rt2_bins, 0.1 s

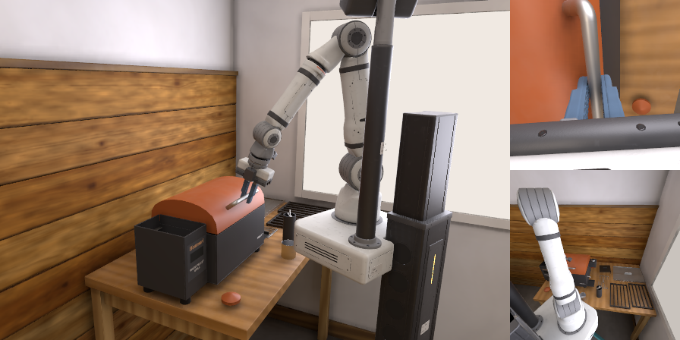R 286 289 256, 29 12 -95, -86 -40 -31, 14. Base. Camera -636 1012 631, 75 -62 -23, -63 -77 2

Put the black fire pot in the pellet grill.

0 128 128 128 128 128 128 234 128 128 128
